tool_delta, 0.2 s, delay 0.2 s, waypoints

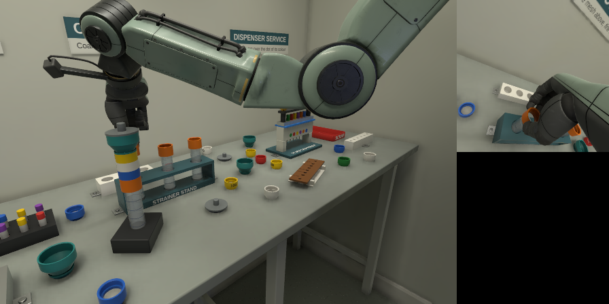R -231 170 544, 0 100 0, -29 0 96, 26, tips 20 35 148, 30 79 149, 7 81 149, -14 51 68. Base. Camera 320, -1 33 94, 100 3 0

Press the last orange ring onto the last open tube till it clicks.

R500499501500500500485t505548476i497474490m500474488r500499501 B500500500
